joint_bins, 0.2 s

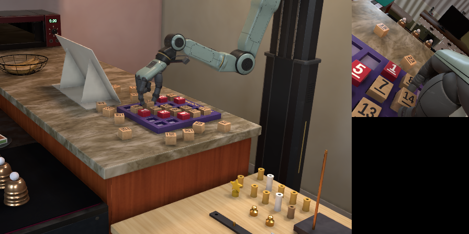R joints 14 13 101 9 -73 -12, 660 -90 61, 7 0 -100, 100 -2 7, 17, tips 19 31 148, 20 82 150, 8 53 78, -14 51 69. Torso joints 805. Base. Camera 1623 1278 585, -59 -73 -33, -78 62 4

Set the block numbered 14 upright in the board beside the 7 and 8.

128 127 126 128 130 128 4 128 128 128 128 128 128 128 128 128 128 128 128 128 128 128 128
